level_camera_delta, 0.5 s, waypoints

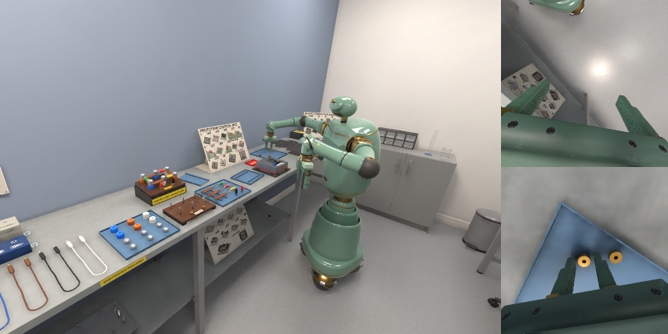R 200 604 1989, 0 100 0, 99 0 17, 30. L 307 504 1115, -1 100 0, 8 0 -100, 110. Base. Camera 627, 2 37 93, 100 -7 0

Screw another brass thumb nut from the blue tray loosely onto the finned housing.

R500500500499500500470 L500500500500501499500 B500500500
